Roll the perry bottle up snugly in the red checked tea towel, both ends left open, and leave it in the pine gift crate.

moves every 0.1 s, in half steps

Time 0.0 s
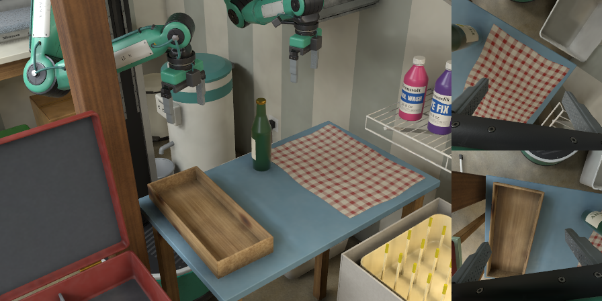C532 R470656545500600499560500580110e382631556 L554661608500600500560500580110e511634687

R500498503 L499498501500500500496
R502506510500498497500e496496496 L496504507500496500500
R508518521500496492500e483490489 L489514514500490497490
R514536538499492483500e469496501 L480530528498482496500
R520554557499486475500 L469542539498474496490
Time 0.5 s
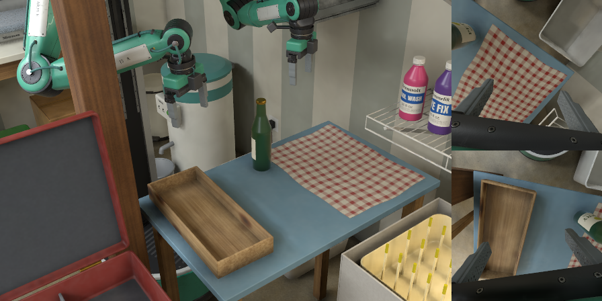C532 R473662550509600500556495583110e378630555 L551667612502600500551499586087e508636691

R523564569499484469500 L463552548500468494500
R526566571499484466500 L463554548500466492489
R528566570498484468500 L463556548498466493500
R529568568498482468500 L462556546498466493490
R529568571499482466500 L463556548501466493500
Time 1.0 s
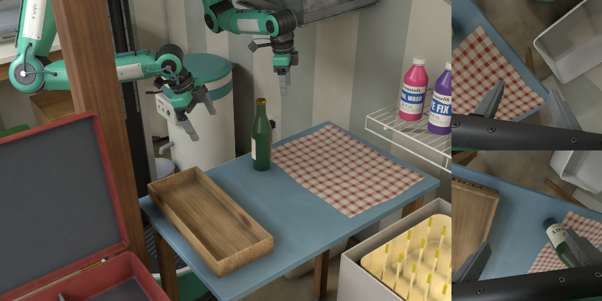C532 R481682569538592502538482591110e367635568 L541682625509600501521498598065e491644703

R528566570500484467500 L463556548500466494489
R526566571500484467500 L462556546498466493500
R526566571499484466500 L462556549500466492490
R523564569498484468500 L462554549500466494500
R519558567498484468500 L462554546500466494490
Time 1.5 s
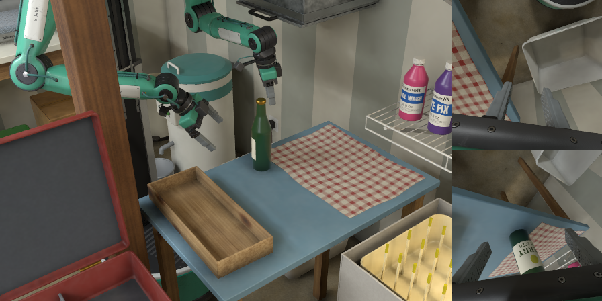C532 R488700588563577510516475595110e362637580 L531698638514599504487498599035e472646713

R496540557493490469500 L463556545500468492500
R464514541488498469500 L462554546498468493496
R436492530484504471500 L467544541500472494500e457498523
R416474522481508474500 L475530529500480494500
R410468517479512472500 L488516516500490497500
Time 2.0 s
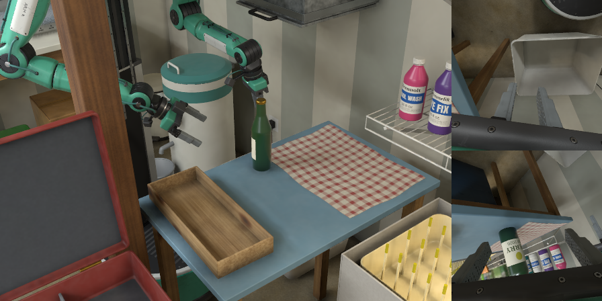C532 R473700598582557500511485598110e345634597 L522710648518598507463500593030e459646719

R410468514479512472500
R410468514479512472500 L501500501
R411466513479512472500
R424472511482512478500
R445480509487508485500
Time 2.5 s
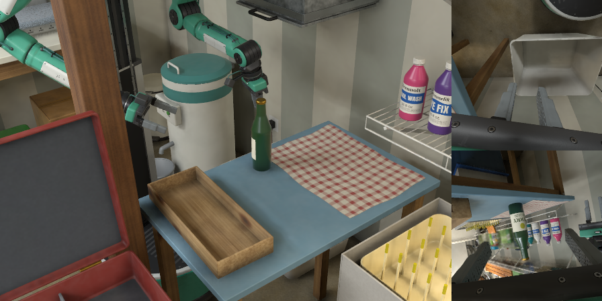C532 R451692601592536483519499598110e326619624 L522711648518598507463500593030e458646719

R469488504493506490500
hold
hold
hold
hold
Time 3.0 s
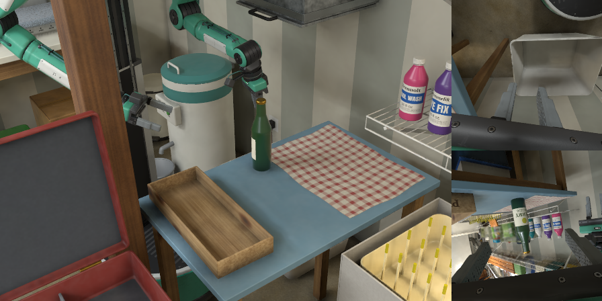C532 R448691601593532480521500598110e324617629 L523711648518598507463500593030e458646719

B504500502
B514500507
B528499514
R507502496 B541499520
B551499525
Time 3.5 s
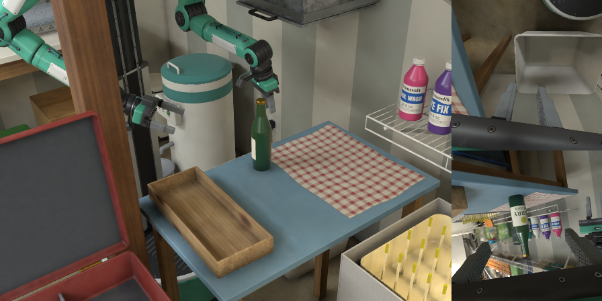C532 R462691595593532485516500599110e335617618 L534710645518598508458500591030e465646713

B557499528
B559499529
B557499529
B553499527
B545499523
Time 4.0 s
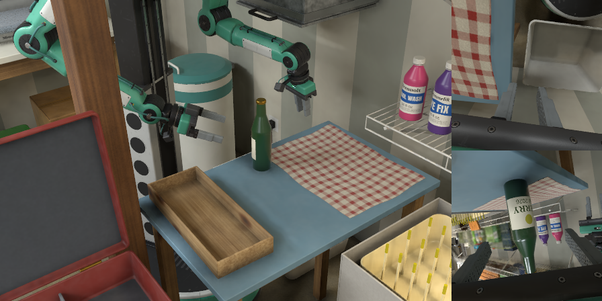C532 R496692581594533495505500600110e366617591 L562711639516598510449500586030e485646700

B534500517
B521500511
hold
hold
hold
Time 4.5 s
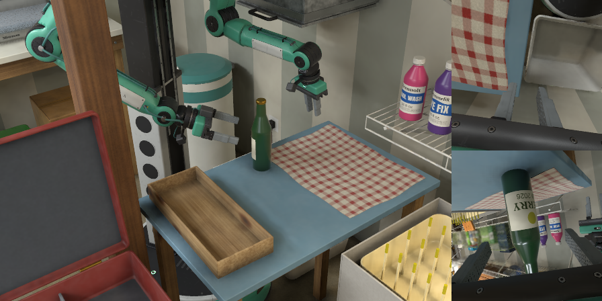C532 R503691580595532498502500600110e377617583 L568710639516598510446500584030e491646697

hold
hold
hold
hold
hold
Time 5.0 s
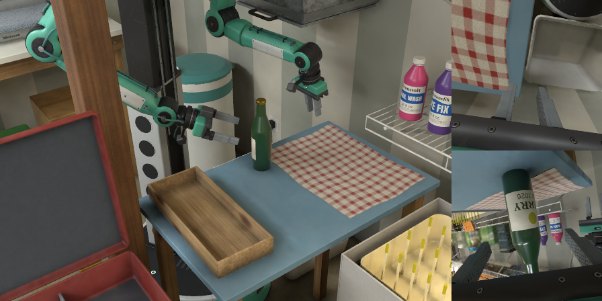C532 R504692579595533498503500600110e377617583 L569711639516598510446500584030e492646696

R498500501
R510504500
R524510499500500500494
R542520496
R556526496500500500493
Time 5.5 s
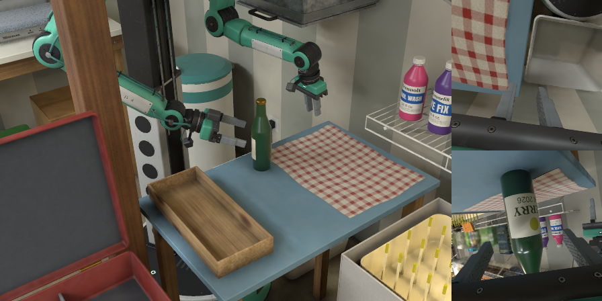C532 R511695578595532497503500600097e381621583 L568711639516598510446500584030e492646696

R562528497
R558526497500500500488
R546520499
R537516500500500500495
R524510499
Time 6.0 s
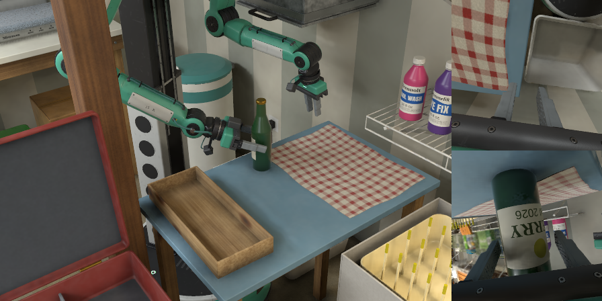C532 R524701578595532497503500600080e394631582 L568711639516598510446500584030e492646696

R514504499
R506500501
hold
R498498501500500500460
R498498501500500500460
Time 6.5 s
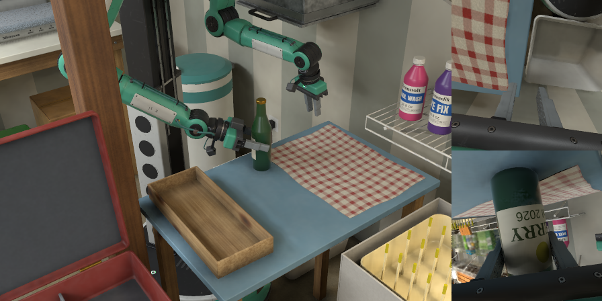C532 R526701577595532497503500600059e396632582 L568711639516598510446500584030e492646696

R500500503500500500460
R500500503500500500490
R500498503500500500490
R500492503500500500490
R500482503
R500466500
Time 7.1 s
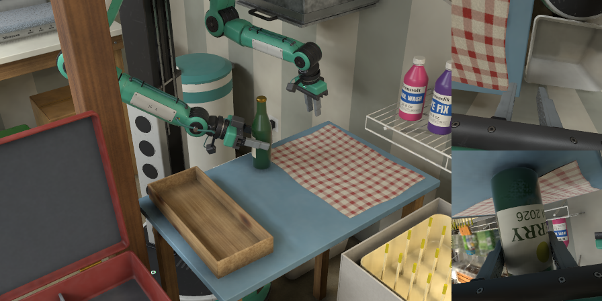C532 R526699578595533497503500600059e395631582 L568711639516598510446500584030e492646696

R499460498
R497462500
R498472501
R498484501
R498494501
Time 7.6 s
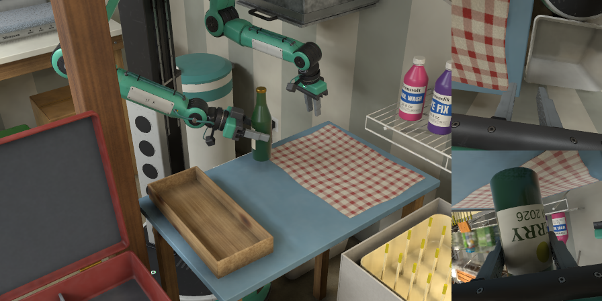C532 R526693577595532497503500600059e392629582 L568711639516598510446500584030e492646696

hold
hold
R505500504496498505500
R512504503495496514500
R524506502494494522500
R531508502490492527500
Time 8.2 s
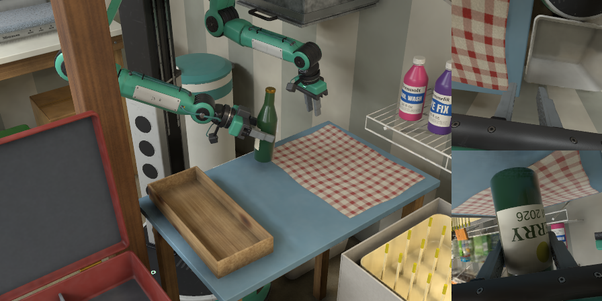C532 R530694578590544499499504600059e394631580 L568711639516598510446500584030e492646696

R535510504490492530500
R534510502491492532500
R532510504489492533500
R532508504488490531500
R532508504488490531500
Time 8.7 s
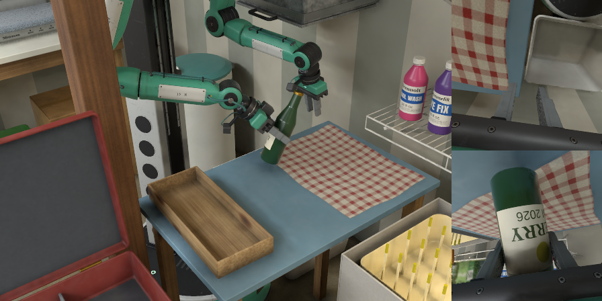C532 R540698578572570499488513598059e407638573 L568711639516598510446500584030e492646696

R531510502489492533500
R531508502489492533500
R530506503489492533500
R531508502488492531500
R531512502490490530500
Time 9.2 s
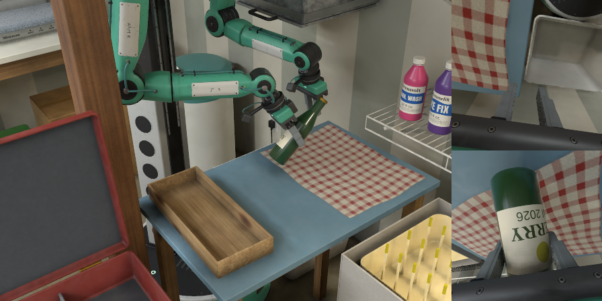C532 R549702578546588495475518595059e428645570 L568711639516598510446500584030e492646697

R530512500489490533500
R530514500489492533500
R531514502489492533500
R530512500489492533500
R530512500488492531500
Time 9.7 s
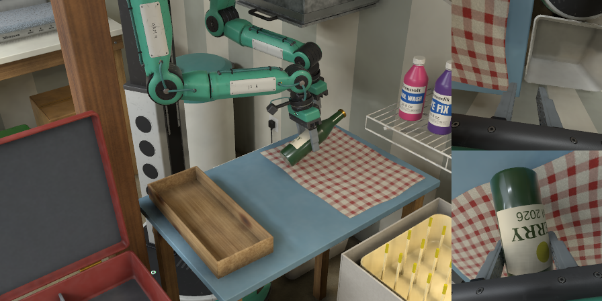C532 R558707578516598488462517591059e454646571 L568711639516598510446500584030e492646697

R530512500490492530500
R530510500491492532500
R530510500489490533500
R530510500488490531500
R530510500490492530500
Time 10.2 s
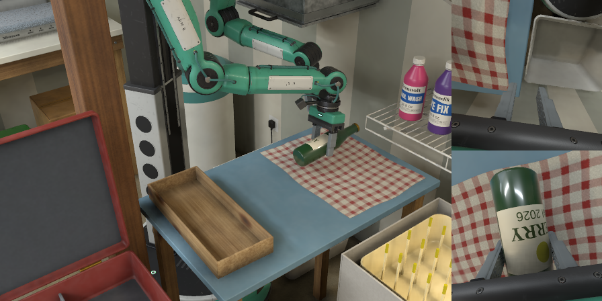C532 R567712578487597478450513585059e480641573 L568711639516598510446500584030e492646697

R521516502492494523500e585464505
R513524501495496514500e565470494
R503528498498498507500e543478488
R500524500e529486489
R497516500e515492494
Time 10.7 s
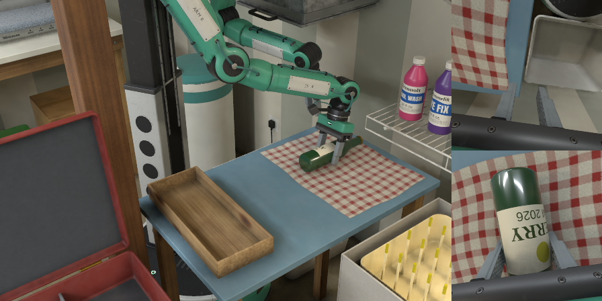C532 R570719578478594474446510584059e496634572 L568711639516598510446500584030e491646697

R497506500
R496504501
hold
hold
R496504501502500499515
R496500501502500499523
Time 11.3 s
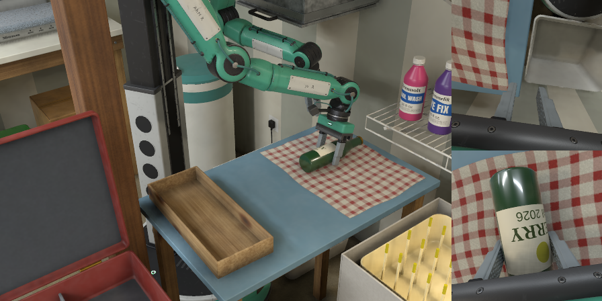C532 R570719578478594474446510584074e497634572 L568711639516598510446500584030e492646697

hold
hold
hold
R497494500
R496482498503500498500
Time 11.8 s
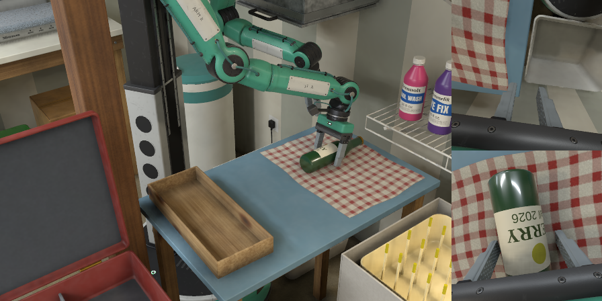C532 R570718578478594475446510584082e496634572 L568711639516598510446500584030e492646697

R493464498507500492500
R489442498514498485500
R481430501519496481488
R459444512520496480500
R439468525520496480477 L499498498
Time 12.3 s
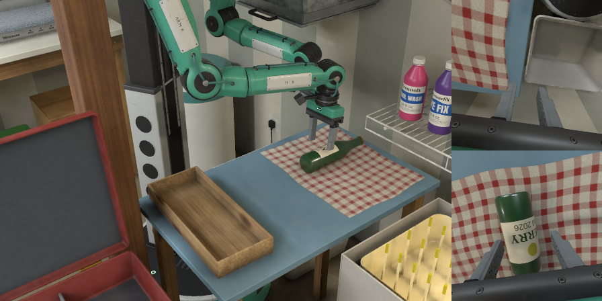C532 R563705580494599489445506583060e479641564 L568711639516598510446500584030e492646697

R423488537519498481500 L502500493
R416502541519500481489 L509504486
R417516546518500484500 L515508474
R421526545517500485490 L521512465
R429534545512502486500 L525512459
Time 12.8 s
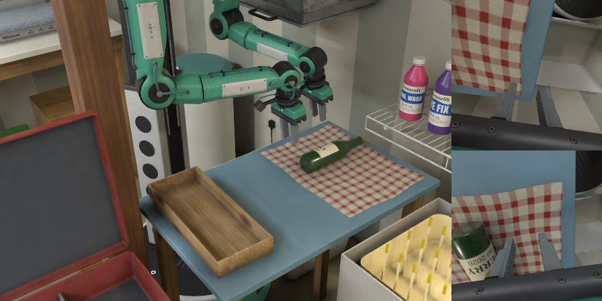C532 R541708591510599505445501584035e449646563 L573713632516598511446500584030e496646691

R435540543511502487496 L524512462
R452532535508502491500 L519510471
R468520524506502495500 L511506482
R484510512
L500498497
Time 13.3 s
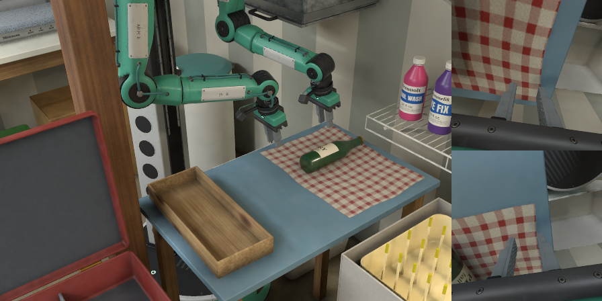C532 R532715598516598511446499584031e435645565 L577715626516598511446500584030e501647684

hold
L498498501
hold
hold
R498498501 L497498502
hold
